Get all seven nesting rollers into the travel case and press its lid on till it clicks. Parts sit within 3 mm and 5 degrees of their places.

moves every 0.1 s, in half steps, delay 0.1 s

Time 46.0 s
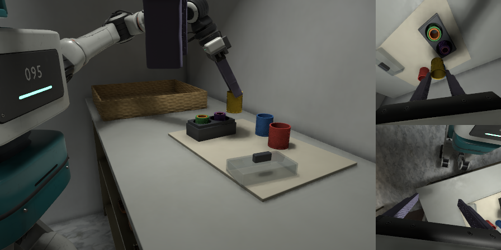C518 R496503315500600500503500600128e440454269 L534540453548588502496501600047e441493493

L460512534
L476514520
L488510510
hold
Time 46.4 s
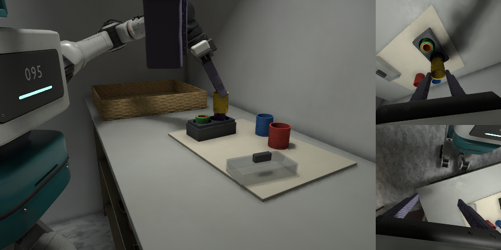C518 R496503315500600500503500600128e440454269 L528542458547588502495500600047e435498497

hold
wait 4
L500502500
L502506500
L502512502
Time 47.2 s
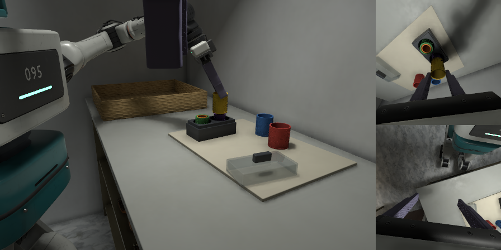C518 R496503315500600500503500600128e440454269 L528543458547588502495500600047e435498497

L500520502
L498532500
L498542498
L500546500
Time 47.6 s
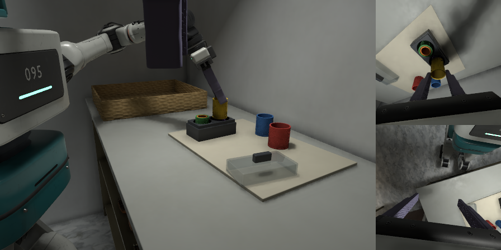C518 R496503315500600500503500600128e440454269 L528549459547588502495500600047e434501498

L500548500
L500540500
L500528500
L500518500
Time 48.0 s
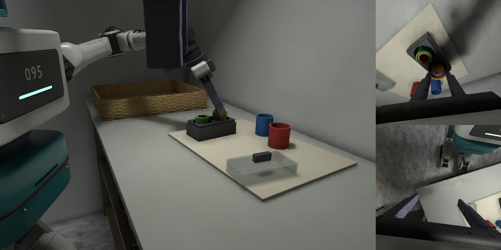C518 R496503315500600500503500600128e440454269 L528557459547588502495500600047e434503498

L500510500
L500504500
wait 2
L500500500500498500516
hold
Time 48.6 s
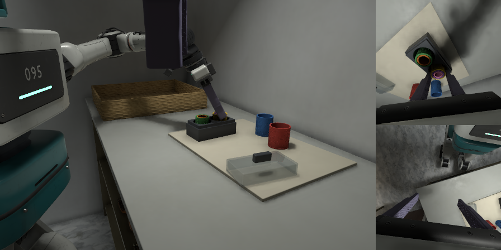C518 R496503315500600500503500600128e440454269 L528559459547588502495500600047e434504498

hold
hold
hold
hold
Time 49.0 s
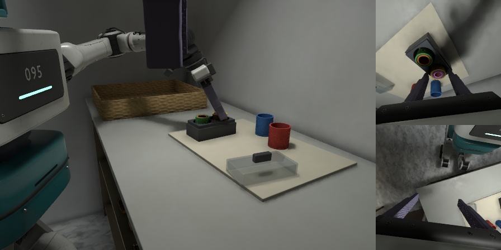C518 R496503315500600500503500600128e440454269 L528559459547588503494500600063e434504498

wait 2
L500486500
L504470500
L526464496500496504500
L552466492500494508500
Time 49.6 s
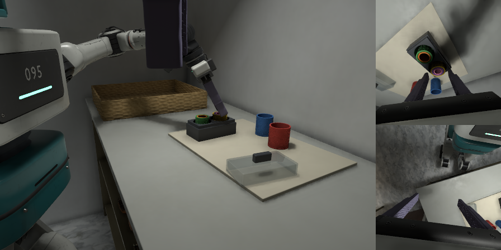C518 R496503315500600500503500600128e440454269 L529555459547588503494500600063e434503498

L574480490500492510500
L586494491498490510500
L592502489498490508500e588468439
L590502489498490508500e584476433
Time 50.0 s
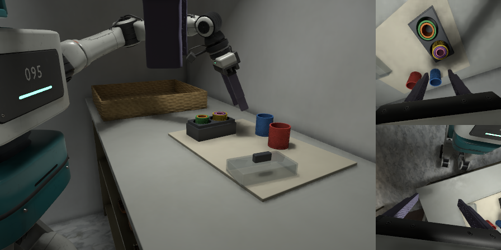C518 R496503315500600500503500600128e440454269 L546552456539592505487500599063e450494489

L578504490500492506500
L562508492500494504500
L542512496500496502500
L524514500
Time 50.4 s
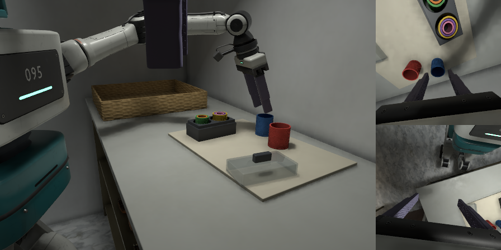C518 R496503315500600500503500600128e440454269 L561553454534594506482500598063e466491475

L510510500
hold
L500500500500500500500
hold
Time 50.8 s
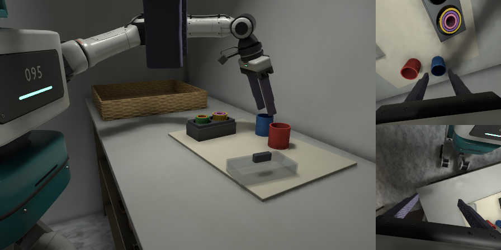C518 R496503315500600500503500600128e440454269 L563555453534594506481500598063e469493473

hold
hold
L500512502
L500522504
L500528504
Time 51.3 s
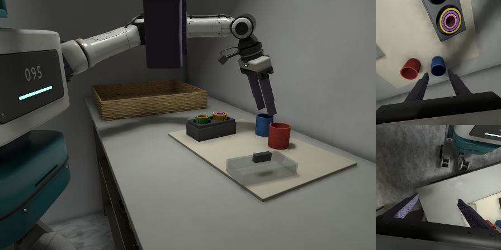C518 R496503315500600500503500600128e440454269 L563556454534594506481500598063e469494473

L500524502
L500514500
hold
hold
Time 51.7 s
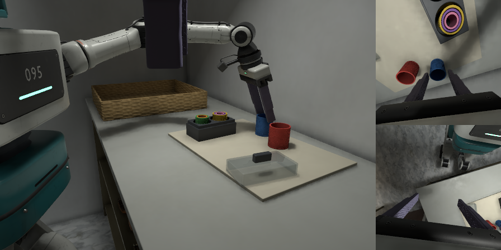C518 R496503315500600500503500600128e440454269 L563560454534594506481500598063e469495473

L500500500500500500487
hold
hold
hold
hold
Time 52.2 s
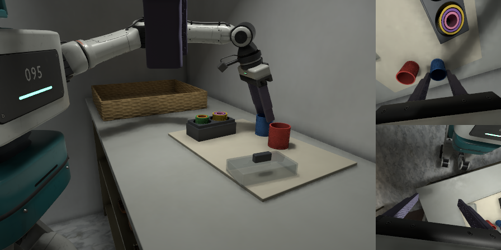C518 R496503315500600500503500600128e440454269 L563560454534594506481500598052e469495473

hold
L500482500500500500495
L498460500
L484432498e486468500
L464420496e472460510
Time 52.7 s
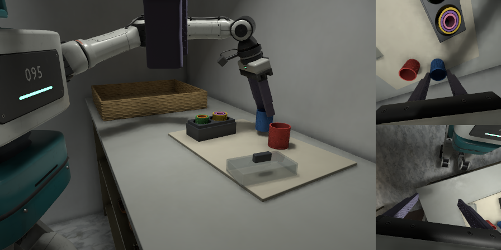C518 R496503315500600500503500600128e440454269 L562552454534594506481500598052e468492473

L436428496e454468530
L414450493e440480546
L400474491e430494554
L392490491e430506552
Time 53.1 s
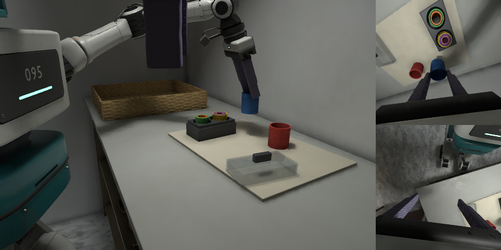C518 R496503315500600500503500600128e440454269 L545540453535594507481500598052e455487483

L390498491e432516548
L392502491e436524544
L402504491e444526536
L416508491e454526528
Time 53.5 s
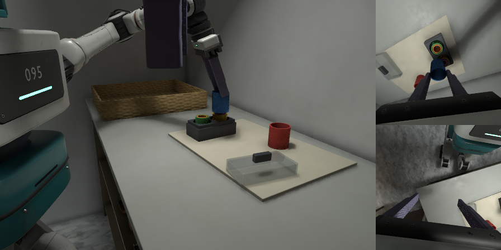C518 R496503315500600500503500600128e440454269 L524540451535594507481500598052e444490491

L440512494e468520518
L464514498
L484510498
hold
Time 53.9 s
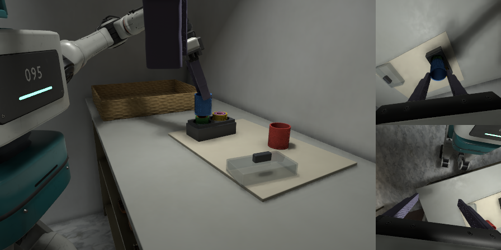C518 R496503315500600500503500600128e440455269 L513542451534594506481500598052e436495496

L500502500
hold
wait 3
L500502500
L500506500
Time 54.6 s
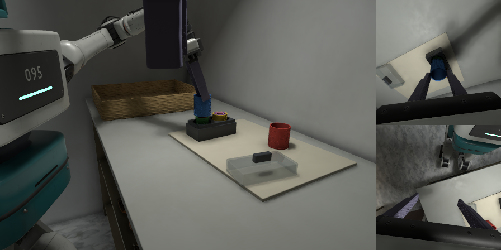C518 R496503315500600500503500600128e440454269 L513542451534594506481500598052e436495496

L500512500
L500520500
L500530500
L500540500
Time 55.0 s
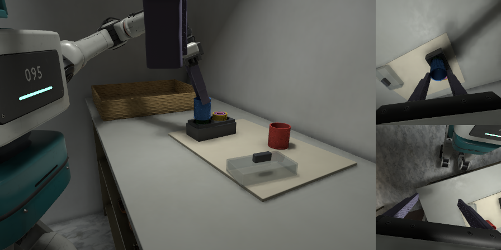C518 R496503315500600500503500600128e440454269 L513546451534594507481500598052e436496496

L500548500
L500548500
L500540500
L500528500
